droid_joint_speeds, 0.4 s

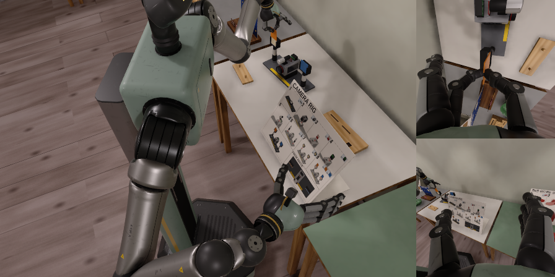R joints -20 43 46 139 -65 21 157, 418 -238 1309, 55 80 -23, 82 -57 0, 126, tips 0 -75 145, 23 74 147, 0 74 147, -23 74 147. L joints 18 29 81 73 -33 -96 -14, 289 800 1005, 19 13 -97, -79 -57 -24, 0, tips 0 5 143, 23 -82 144, 0 -8 145, -23 -86 142. Torso joints 926. Base. Camera 329 -685 2082, -18 58 -79, 98 16 -11

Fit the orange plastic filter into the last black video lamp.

[0.00, 0.00, 0.00, 0.00, 0.00, 0.00, 0.00, 0.00, 0.000, 0.000, 0.000, 0.000, 0.000, 0.000, 0.000, 0.000, 0.000, 0.000, 0.000, 0.000, 0.00, 0.05, -0.02, -0.08, 0.05, 0.01, 0.04, 1.00, 0.000, 0.000, 0.000, 0.000, 0.000, 0.000, 0.000, 0.000, 0.000, 0.000, 0.000, 0.000, 0.000, 0.000, 0.000, 0.000]
